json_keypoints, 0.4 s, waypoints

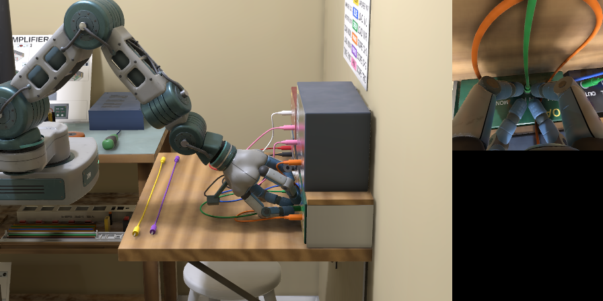R 643 -210 49, 81 7 -58, 41 65 64, 18, tips 0 -22 157, 20 0 156, 0 15 154, -15 0 154. Base. Camera 565 -1698 604, -4 96 -29, 100 3 -2
{"arm": {"points": [546.3, -217.8, 118.7, 635.8, -222.2, 36.6, 651.1, -197.7, 60.6], "thumb": [0.0, -21.6, 157.0], "index": [20.0, 0.0, 156.3], "middle": [0.0, 15.0, 154.3], "ring": [-14.7, 0.0, 154.3]}, "base": [0.0, 0.0, 0.000]}

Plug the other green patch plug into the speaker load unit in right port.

{"arm": {"points": [526.6, -218.1, 145.1, 613.1, -227.7, 58.2, 634.8, -192.8, 92.4], "thumb": [0.0, -25.2, 156.6], "index": [25.0, 0.0, 156.4], "middle": [0.0, 25.6, 157.7], "ring": [-25.2, 0.0, 157.6]}, "base": [-0.2, 0.0, -0.001]}
